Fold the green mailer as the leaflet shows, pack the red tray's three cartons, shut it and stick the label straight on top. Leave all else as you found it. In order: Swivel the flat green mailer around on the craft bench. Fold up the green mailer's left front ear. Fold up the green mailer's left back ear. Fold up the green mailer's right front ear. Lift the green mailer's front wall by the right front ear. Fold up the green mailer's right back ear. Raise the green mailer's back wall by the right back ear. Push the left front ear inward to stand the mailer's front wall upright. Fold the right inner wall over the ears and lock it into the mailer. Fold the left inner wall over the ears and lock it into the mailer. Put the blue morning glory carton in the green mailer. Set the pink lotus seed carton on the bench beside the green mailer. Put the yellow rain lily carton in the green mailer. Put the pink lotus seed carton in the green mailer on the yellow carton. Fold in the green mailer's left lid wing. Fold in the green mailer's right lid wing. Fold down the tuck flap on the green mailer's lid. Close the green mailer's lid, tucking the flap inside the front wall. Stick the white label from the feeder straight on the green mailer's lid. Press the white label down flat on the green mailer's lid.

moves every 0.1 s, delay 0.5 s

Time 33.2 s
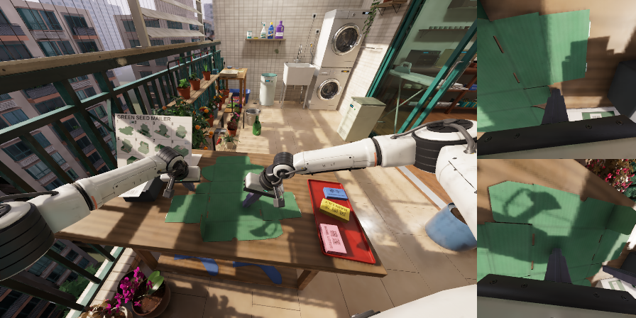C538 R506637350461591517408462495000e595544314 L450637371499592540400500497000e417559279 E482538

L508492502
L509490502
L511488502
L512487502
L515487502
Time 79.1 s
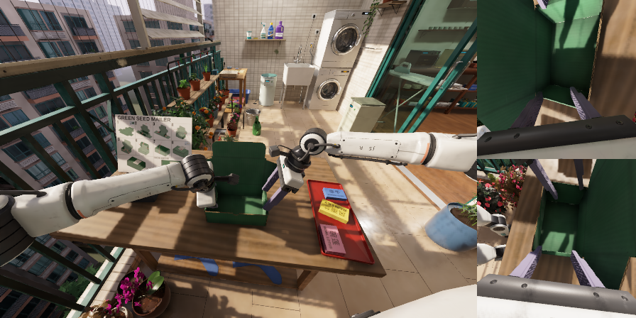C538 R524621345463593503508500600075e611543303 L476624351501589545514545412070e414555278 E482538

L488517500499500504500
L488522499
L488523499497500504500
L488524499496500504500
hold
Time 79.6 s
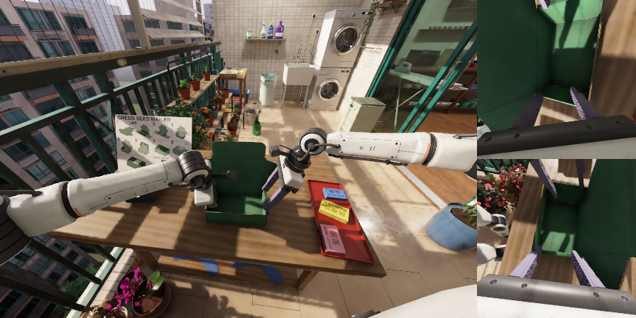C538 R524621344463593503508500600075e611543303 L476624351503590544515543411071e413555278 E482538

hold
R504519497 L490513501493496501500
R504520498 L492505503493495500500
L491501504
L491499504496497501500
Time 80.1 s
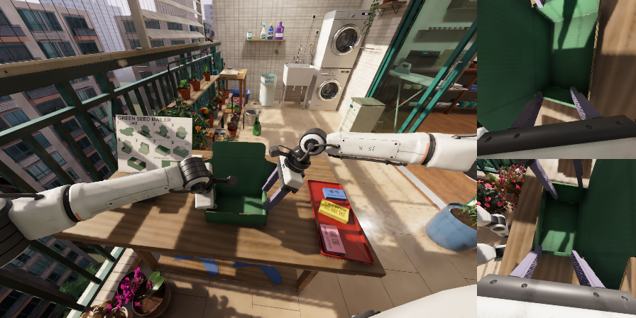C538 R524621345463593503508500600075e611543304 L476625351502588547511547412071e413556278 E482538

L491499504
L492501503499500502500
L492506502
L492510502
L492515501499500502500
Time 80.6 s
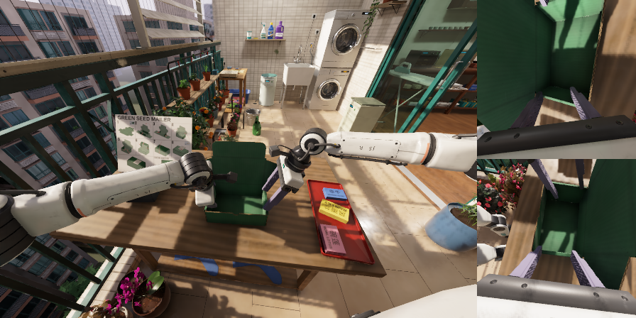C538 R524621345463593503508500600075e611543303 L475624351501590544515543411070e414555278 E482538

L492519500499501503500
L492520499
L492520499497501503500
L492520499
hold
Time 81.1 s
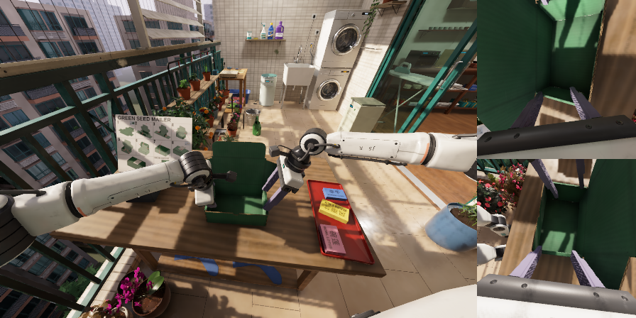C538 R524621345463593503508500600075e611543304 L475624352501590544515543411070e414555279 E482538

hold
R504509497500498496500 L496509499496501502500
R504499496 L500498499497502502500
R503490496 L504483499501505504500
R503481499501499498500 L505468499504509505496
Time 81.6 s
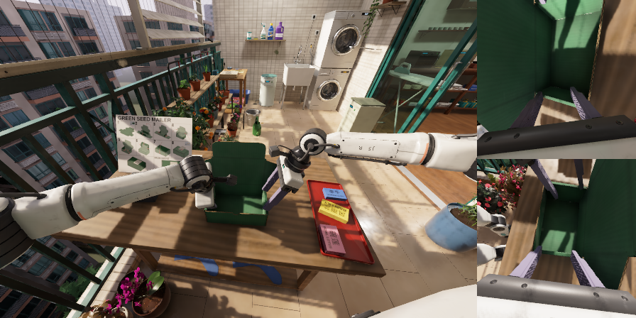C538 R524621345463593503508500600075e611543304 L475625352501589546514546412071e414556279 E482538

R520477499500500496500 L497467498503517509500
R539477500499501493500 L487476498499524512486
R555487500499501491500 L480484497496528513500
R563497500499501489500 L476487495494529512489
R566502502498502488500 L474489493493530512500
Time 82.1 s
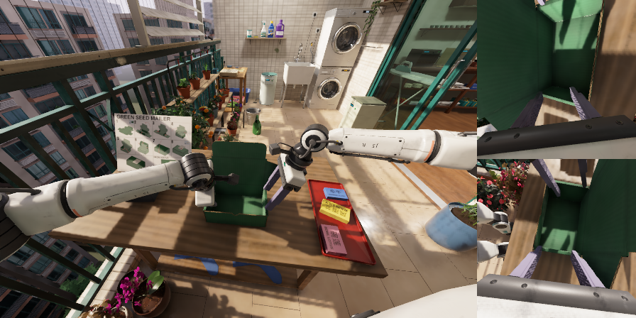C538 R525617343465594502507500600075e612542302 L477620350500588548508548413070e414553277 E482538

R567503506498502487497 L473489493493530511489
R566503513499502487500 L473490493493530509500
R564503521499502487500e502497496 L473490492493530508489e491496494
R561504527499502488500e496496505 L473491492494531508500e488495491
R559504532499502488500 L473491492494531507488
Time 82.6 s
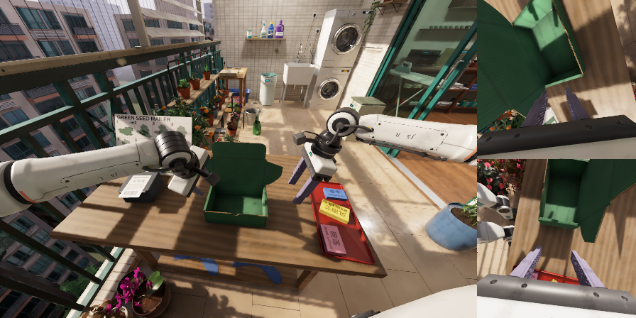C538 R551610343480598501508500600075e620540293 L468609348503590544458541419045e406543275 E482538

R556512531499502488500 L473490493495531505500
R550522528500502489500 L474489493495532504489
R531533519500501492500 L473490492495532504500
R512538509 L475490493496530503500
R503527502 L484494495498519502500
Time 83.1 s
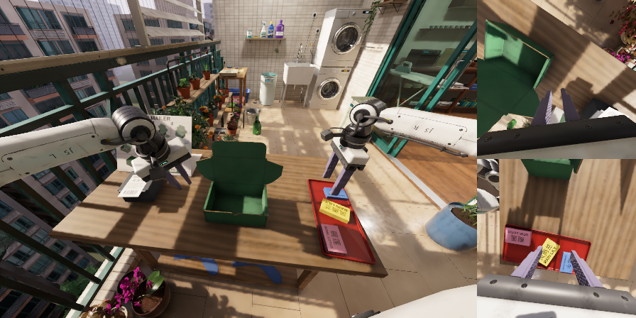C538 R585610353501600499513501599072e623539289 L453602344509595529415522453013e398537269 E482538

R500510500 L495499498499507501500
hold
R500500501501500500500
hold
hold
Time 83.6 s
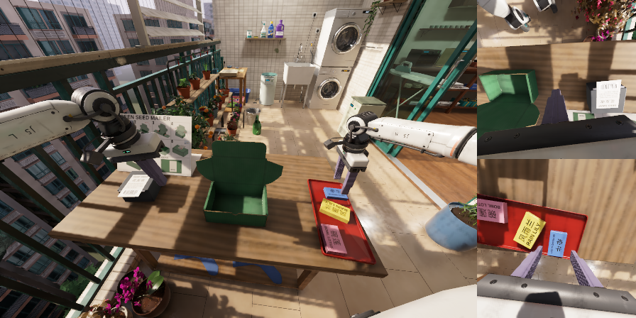C538 R603625363514599497515501599072e618541295 L439596340515598514401515504000e393536265 E482538

L500500499
R499500499
hold
hold
hold
R501511500 L500500500
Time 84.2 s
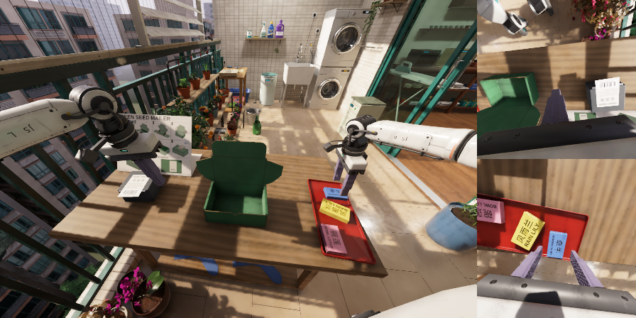C538 R603625363514599498515500599072e618542295 L439596340515598513401514506000e393536265 E482538

R502521500500501500500
R501523500
R500518500
R500513500
R500509500
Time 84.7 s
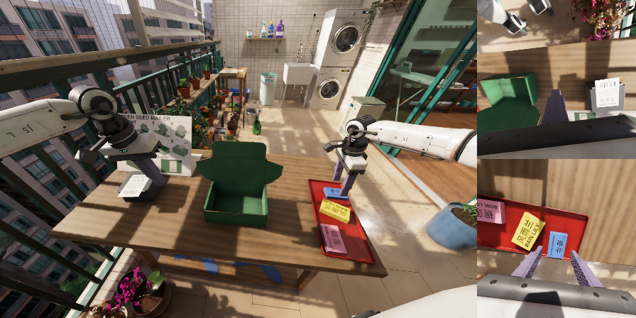C538 R602626363514599498515500599072e619541295 L439596340515598513401514506000e393535265 E482538

R500505500
hold
hold
R500500500500500500497
hold
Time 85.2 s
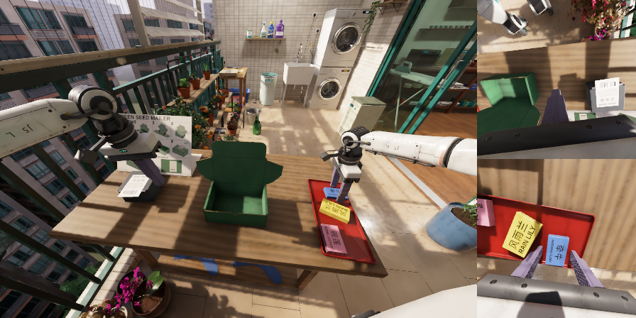C538 R603635363514599498516500599072e617544297 L439596340515598513401514506000e393535265 E482538

R500500500500500500496
R500500500500500500497
hold
R500500500500500500497
hold
R500500500500500500497
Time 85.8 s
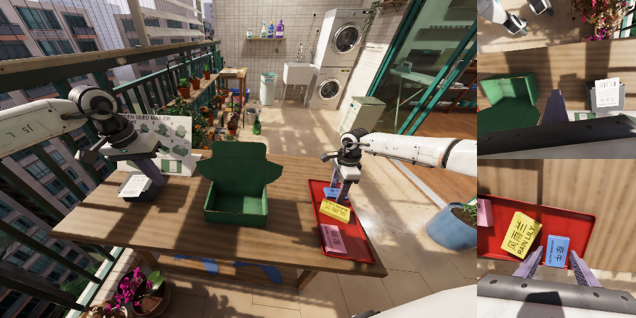C538 R603636363514599498516500599068e617545297 L439596340515598513401514506000e393535265 E482538

hold
R500500500500500500497
hold
R500500500500500500497
hold
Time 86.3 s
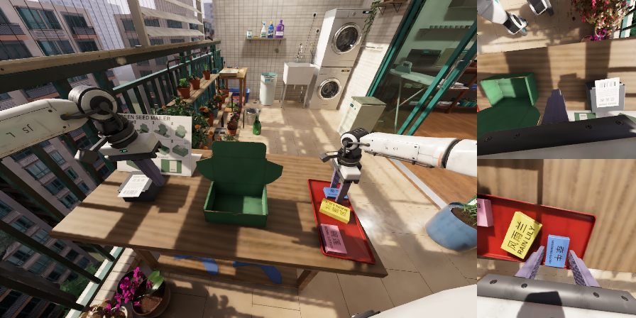C538 R603636363514599498516500599060e617544297 L439596340515598513401514506000e393535265 E482538

R500500500500500500497
hold
R500500500500500500497
hold
hold
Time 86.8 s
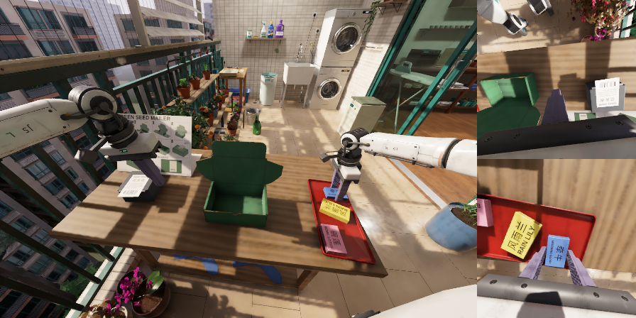C538 R603636363514599498516500599054e617544297 L439596340515598513401514506000e393535265 E482538

R500499500
R500491500e501495500
R500482500e503492497
R500470500e503491495
R500465500e504491495
R500476500
R500492499
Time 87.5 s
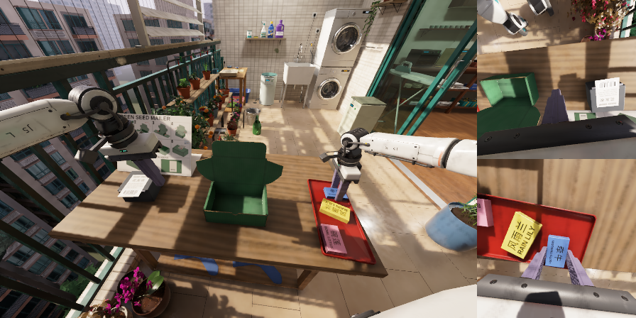C538 R603636363514599498516500599049e617544297 L439596340515598513401514506000e393535265 E482538

hold
hold
R493478498500497500500
R484458494500493501500
R468465487499486501500
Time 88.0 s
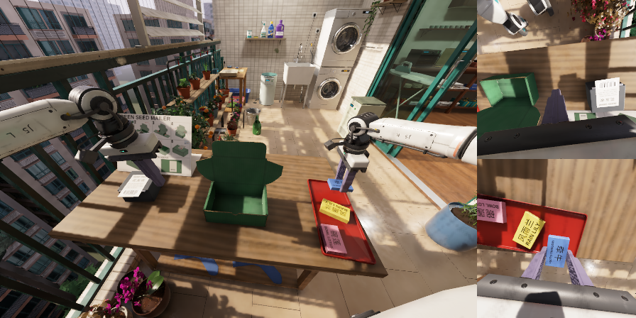C538 R603623363514599498516500599049e619540295 L439596340515598513401514506000e393536265 E482538

R454485480499480501500
R445496478499477502500
R444498476499476502500
R444499476499476502500e491493510
R444499477499476502500e488492513
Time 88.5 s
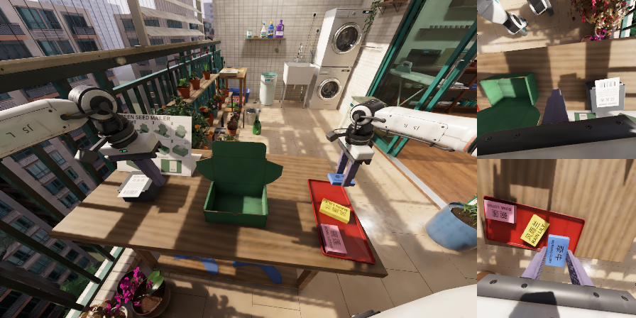C538 R598611361513599499508499600049e620538293 L439596340515598513401514506000e393535265 E482538

R443498479499476502500
R443499481499476501500
R442499488500476501500
R441499496500476501500
R440498503500476501500
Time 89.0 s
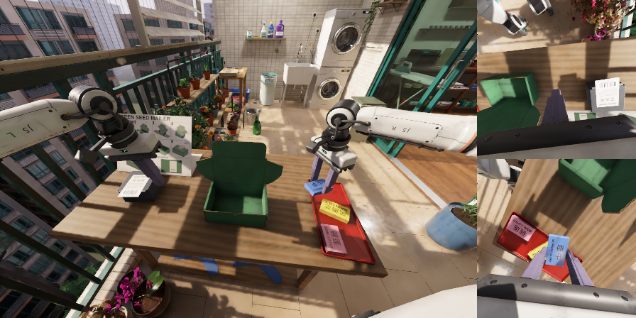C538 R569609348510599504465500594049e618537295 L439596340515598513401514506000e393535265 E482538

R440499506501476501500e456493526
R440499507501476501500
R440498507501476500500
R440498507502476500500
R441501507502477500500
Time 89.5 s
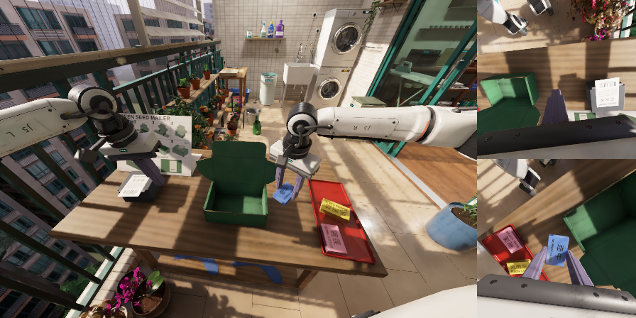C538 R537608342507599507427500568049e604533307 L439596340515598513401514506000e393535265 E482538

R446511508502479500500
R455525508502482500500
R475542507502489500500
R493553506 L500500500
R501550504
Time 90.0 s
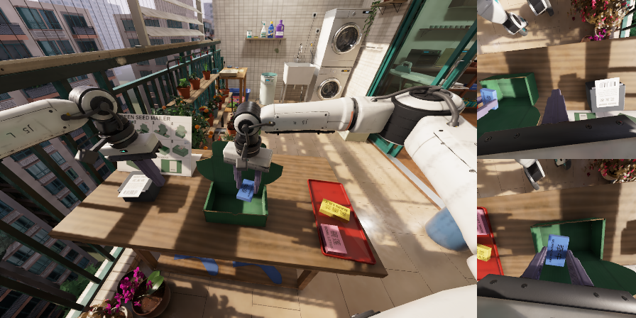C538 R504608345503599511404500529049e578532320 L439596340515598513401514506000e393535265 E482538

R502539502e496516500
R501525501
R501514500500500500513
R501507500500500500500
hold
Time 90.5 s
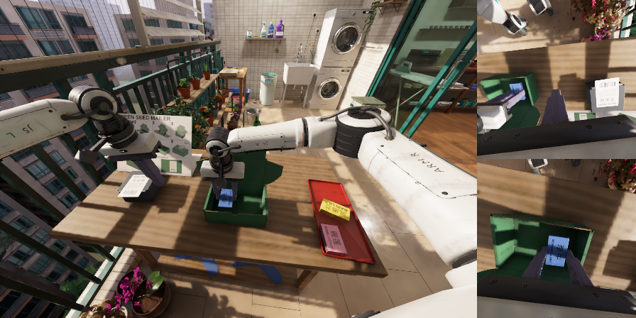C538 R489627348502599513400501508049e559541323 L439596340515598513401514506000e393535265 E482538

hold
R500497500
R500485498
R500471497
R501454495
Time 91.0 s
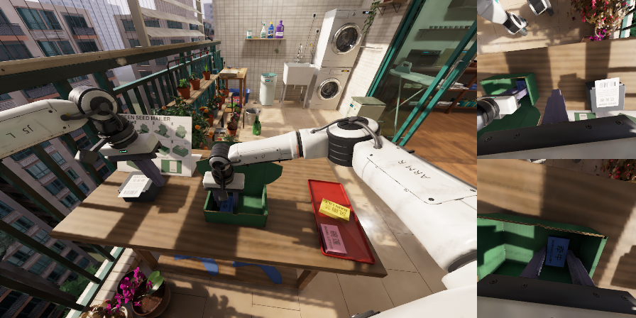C538 R489637349501599514400500508062e557546323 L439596340515598513401514506000e393536265 E482538

R505444493
R521450488
R539465482499501500500
R553483480499502500500
R559495479499502500503
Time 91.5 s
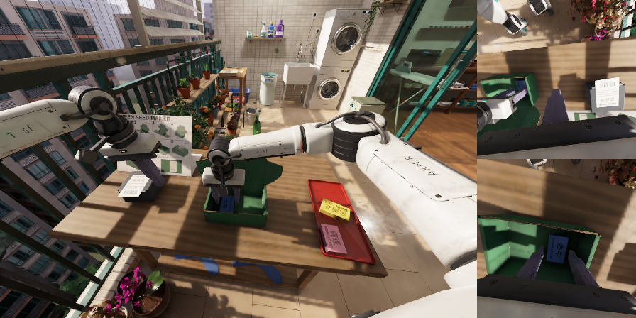C538 R489628348501599514400500508062e559543323 L439596340515598513401514506000e393536265 E482538

R561502479
R562503479499501499504
R562503479e556504468
R562503479499502499500e556506461
R562503479e554510454
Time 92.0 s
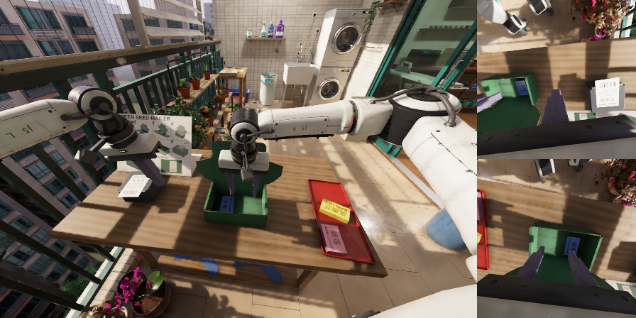C538 R507609340501599514400499510062e577532320 L439596340515598513401514506000e393536265 E482538

R562504478e552513446
R562503479500501499500
R561504480500502499503
R558512480
R552522482499501499500
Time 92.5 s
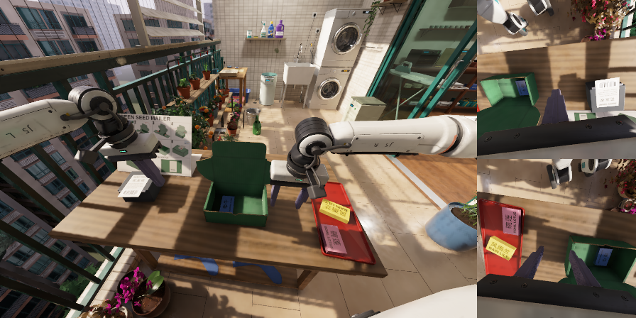C538 R540610329501599514401499512066e609535304 L439596340515598513401514506000e393536265 E482538

R533533488
R513538495
R502525500
R500509501
hold
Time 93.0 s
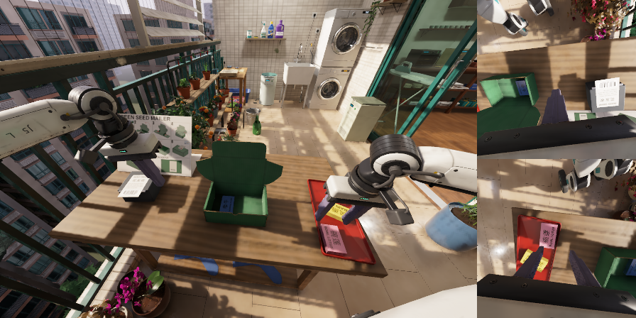C538 R572614318501599514401499514066e633544270 L439596340515598513401514506000e393536265 E482538

hold
hold
hold
R499509501500500500497
R498518502
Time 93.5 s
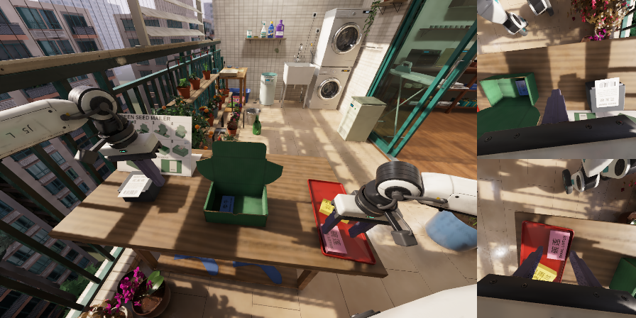C538 R578626316502599514401500514069e635545261 L439596340515598513401514506000e393536265 E482538

R498520501
R499515500
R501510500
R503505500
R507502499e502504489
R511501498
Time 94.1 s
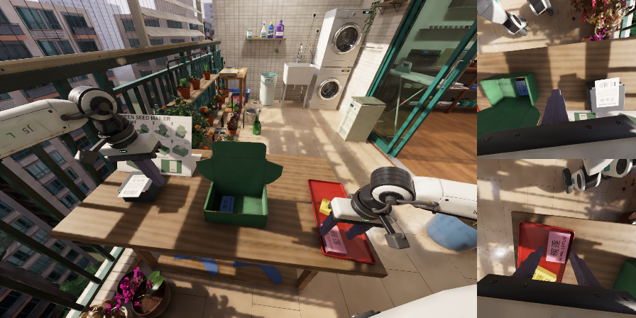C538 R577631317502599514401500514069e635545263 L439596340515598513401514506000e393536265 E482538

R509501499
R505503499
R502504500
R501505500
hold
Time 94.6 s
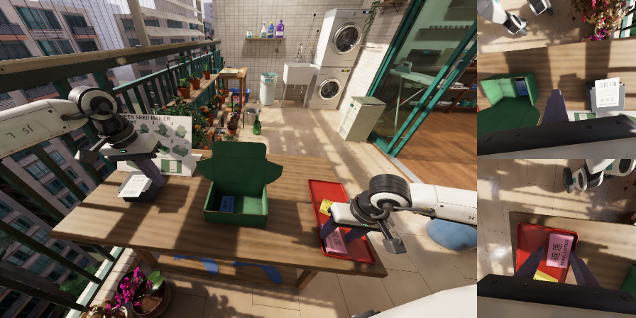C538 R580634316502599514401500514066e635545263 L439596340515598513401514506000e393535265 E482538

hold
hold
R500500500500500500497
R500500500500500500496
hold
